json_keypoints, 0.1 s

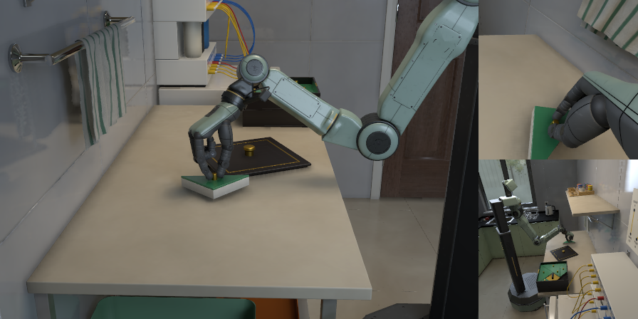R 600 -230 852, 3 20 -98, 99 -13 0, 0, tips 19 42 148, 22 69 150, 8 53 79, -13 49 70. Base. Camera 1129 875 1332, -45 -83 -34, -88 48 0
{"arm": {"points": [595.9, -254.4, 969.6, 589.6, -229.0, 852.0, 609.4, -231.7, 852.1], "thumb": [19.4, 42.0, 148.4], "index": [21.5, 69.1, 150.0], "middle": [8.0, 52.9, 78.9], "ring": [-13.4, 49.4, 70.1]}, "base": [0.0, 0.0, 0.000]}

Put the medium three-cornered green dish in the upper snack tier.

{"arm": {"points": [587.0, -264.9, 1000.4, 581.7, -239.3, 882.8, 601.4, -242.8, 882.9], "thumb": [20.5, 50.4, 146.1], "index": [22.5, 61.8, 147.4], "middle": [8.0, 53.4, 76.5], "ring": [-13.4, 50.2, 67.7]}}
